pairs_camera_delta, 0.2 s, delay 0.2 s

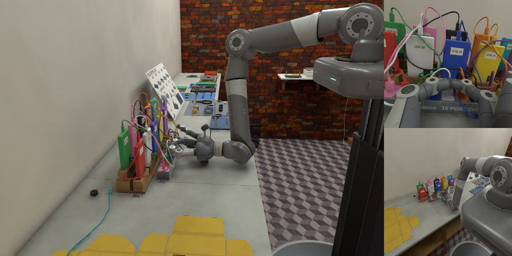R -85 71 1173, -99 -5 14, 15 -40 90, 0, tips 0 -8 158, 30 126 155, 0 12 162, -30 126 156. Base. Camera 1338, -1 -94 -34

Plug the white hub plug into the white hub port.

position x=+1 y=+1 z=+1 rotation rx=+0.1 ry=+0.1 rz=+0.0 grip=+10 thumb thumb_x=+0 thumb_y=-15 thumb_z=+0 index index_x=+0 index_y=-2 index_z=+1 middle middle_x=+0 middle_y=+8 middle_z=-2 ring ring_x=+0 ring_y=-1 ring_z=+1 | base forward=+0 left=+0 turn_left=+0.0
